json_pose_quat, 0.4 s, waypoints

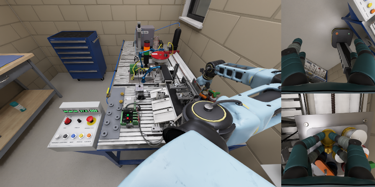R 160 -737 85, 10 -26 -96, -73 -67 10, 6, tips 19 -13 130, 19 9 129, -19 18 131, -19 -17 131. L 379 300 304, 0 0 -100, 0 -100 0, 112, tips 19 66 131, 19 -66 131, -19 -66 131, -19 66 131. Base. Head -46 46. Camera 108 -59 567, 49 -50 -72, -72 -70 0
{"right": {"position": [0.160, -0.737, 0.085], "rotation": [0.098, 0.910, -0.391, 0.097], "gripper": 0.006, "thumb": [0.019, -0.013, 0.130], "index": [0.019, 0.009, 0.129], "middle": [-0.019, 0.018, 0.131], "ring": [-0.019, -0.017, 0.131]}, "left": {"position": [0.379, 0.300, 0.304], "rotation": [0.001, -1.000, 0.000, 0.001], "gripper": 0.112, "thumb": [0.019, 0.066, 0.131], "index": [0.019, -0.066, 0.131], "middle": [-0.019, -0.066, 0.131], "ring": [-0.019, 0.066, 0.131]}, "base": [0.000, 0.000, 0.000], "head": [-0.799, 0.800]}

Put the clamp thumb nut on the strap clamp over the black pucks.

{"right": {"position": [0.158, -0.737, 0.091], "gripper": 0.000, "thumb": [0.019, -0.008, 0.128], "index": [0.019, 0.001, 0.126], "middle": [-0.019, 0.003, 0.126], "ring": [-0.019, -0.003, 0.126]}}
